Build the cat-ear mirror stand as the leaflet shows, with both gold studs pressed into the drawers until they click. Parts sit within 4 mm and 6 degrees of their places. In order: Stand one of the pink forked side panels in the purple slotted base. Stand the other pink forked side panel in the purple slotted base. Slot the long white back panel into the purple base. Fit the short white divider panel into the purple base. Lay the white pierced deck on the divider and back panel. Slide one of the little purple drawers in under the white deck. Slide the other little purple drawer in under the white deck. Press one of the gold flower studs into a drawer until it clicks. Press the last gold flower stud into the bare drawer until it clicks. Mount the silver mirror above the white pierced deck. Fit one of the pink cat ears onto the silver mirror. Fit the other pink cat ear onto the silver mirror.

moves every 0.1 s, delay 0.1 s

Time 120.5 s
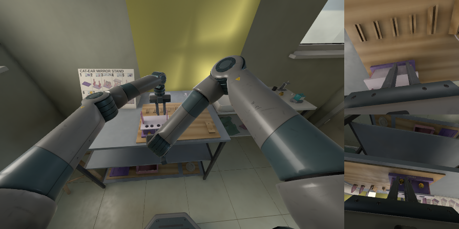C542 R485641359495571570400500494016e548543343 L483641393502598479600500506030e432571338 E497542

R500497503
R500498504
R500499504
R500499505
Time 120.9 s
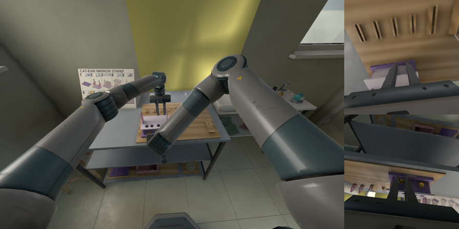C542 R485641360495571570400500493016e549542343 L483641393502598479600500506030e432571338 E497542

R500499505
R500499504
hold
hold
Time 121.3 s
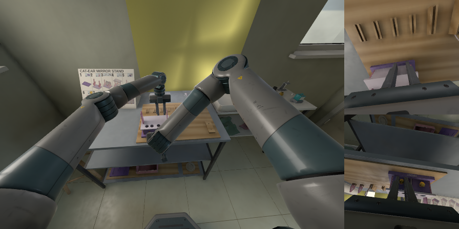C542 R485641361495571570400500493016e550542343 L483641393502598479600500506030e432571338 E497542

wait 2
R500499501 L500499497
R500499503 L500499495
R500499505 L501499493
R499499506501500500500 L501499492
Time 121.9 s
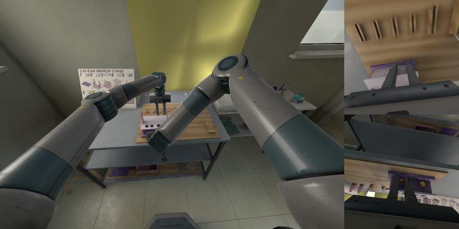C542 R485641362495571570400500493016e550542343 L483641393502598479600500506030e431572338 E497542

R499498508e501497500 L501499491
R499498510 L501500489
hold
hold
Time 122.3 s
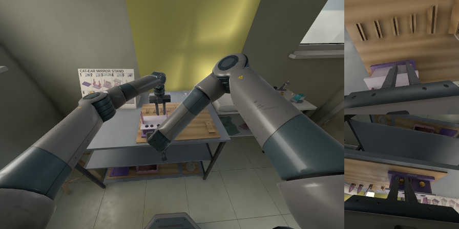C542 R485641362495572569400500493016e549541343 L482640393502598482600500507030e429572338 E497542

hold
hold
R501498506 L502501493
R501498503 L502501496
